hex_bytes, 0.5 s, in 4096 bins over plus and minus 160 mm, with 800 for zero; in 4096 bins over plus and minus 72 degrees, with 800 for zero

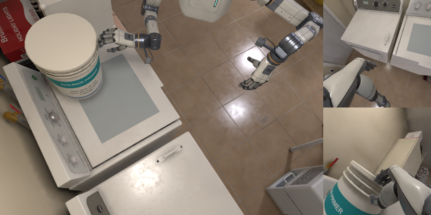R -162 892 617, -82 57 -5, -57 -82 -4, 37, tips 15 20 124, 21 72 125, 4 73 125, -12 73 122, -27 77 110. L 444 831 491, -15 86 48, 19 -45 87, 96, tips 15 12 123, 21 -106 124, 4 -106 125, -13 -107 122, -28 -104 102. Camera 2167, 9 93 35, 99 -10 0

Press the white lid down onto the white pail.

7E2AE76CA9CD84C75CC498038308018007B08068017A68018007A38008017BA800800800800800800800000800800800800800800800800800800800800800800800
